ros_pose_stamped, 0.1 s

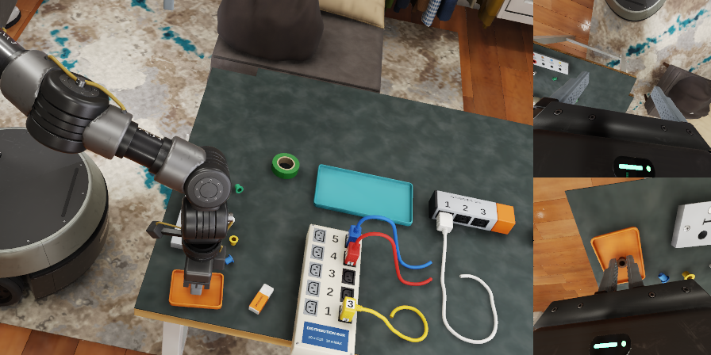R 583 -562 26, 0 0 -100, 0 100 0, 17. L 457 -3 289, 0 0 -100, 0 100 0, 110. Camera 585 -1223 1113, 8 65 -75, 99 3 14
right_pose: {position: {x: 0.5832, y: -0.5616, z: 0.0256}, orientation: {x: 0.000, y: 1.000, z: 0.000, w: 0.002}}
right_gripper: {position: 0.0168}
left_pose: {position: {x: 0.4572, y: -0.0029, z: 0.2888}, orientation: {x: 0.000, y: -1.000, z: 0.000, w: 0.000}}
left_gripper: {position: 0.1100}

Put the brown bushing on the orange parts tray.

right_pose: {position: {x: 0.5831, y: -0.5617, z: 0.0244}, orientation: {x: 0.000, y: 1.000, z: 0.000, w: 0.001}}
right_gripper: {position: 0.0378}
left_pose: {position: {x: 0.4573, y: -0.0032, z: 0.2886}, orientation: {x: 0.000, y: -1.000, z: 0.000, w: 0.000}}
